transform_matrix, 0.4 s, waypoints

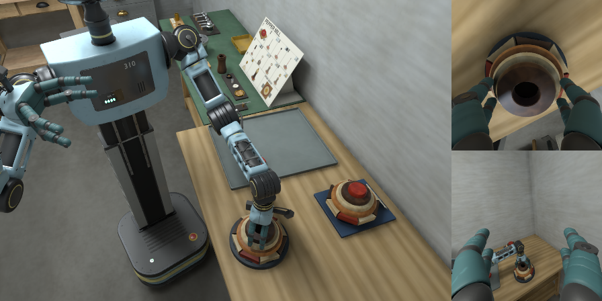R 398 -154 607, 65 76 -7, 75 -65 -11, 112, tips 19 -66 131, 19 66 131, -19 66 131, -19 -66 131. L 577 196 88, 1 0 -100, 64 -77 1, 102, tips 19 59 131, 19 -59 132, -19 -59 131, -19 59 131. Base. Camera 957 -162 984, -59 36 -72, 54 84 -2
right matrix: 0.130 0.749 0.650 0.398 -0.019 -0.654 0.757 -0.154 0.991 -0.111 -0.071 0.607; gripper: 0.112; thumb: 0.019 -0.066 0.131; index: 0.019 0.066 0.131; middle: -0.019 0.066 0.131; ring: -0.019 -0.066 0.131
left matrix: 0.771 0.636 0.010 0.577 0.637 -0.771 -0.001 0.196 0.007 0.007 -1.000 0.088; gripper: 0.102; thumb: 0.019 0.059 0.131; index: 0.019 -0.059 0.132; middle: -0.019 -0.059 0.131; ring: -0.019 0.059 0.131
base: 0.000 0.000 0.000

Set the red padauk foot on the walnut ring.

right matrix: 0.129 0.749 0.650 0.398 -0.018 -0.654 0.757 -0.154 0.992 -0.109 -0.071 0.607
left matrix: 0.771 0.636 0.018 0.575 0.636 -0.771 0.003 0.198 0.015 0.009 -1.000 0.112; gripper: 0.096; thumb: 0.019 0.054 0.131; index: 0.019 -0.055 0.132; middle: -0.019 -0.053 0.131; ring: -0.019 0.054 0.131
